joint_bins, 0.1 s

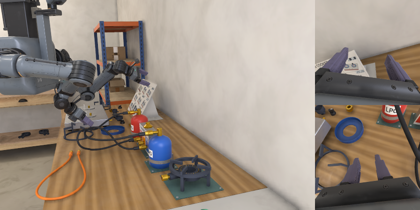R joints 84 2 -118 134 -51 -65 -29, 248 93 946, 42 55 -72, 79 -61 0, 38. L joints 8 41 10 128 -38 -86 -143, 529 465 1143, 72 54 -43, 21 -77 -60, 94. Torso joints 457. Base. Camera 806 -1256 1344, -12 97 -21, 99 11 -3

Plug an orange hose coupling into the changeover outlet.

132 128 120 130 143 128 118 104 128 127 129 128 128 128 127 255 128 128 128 128
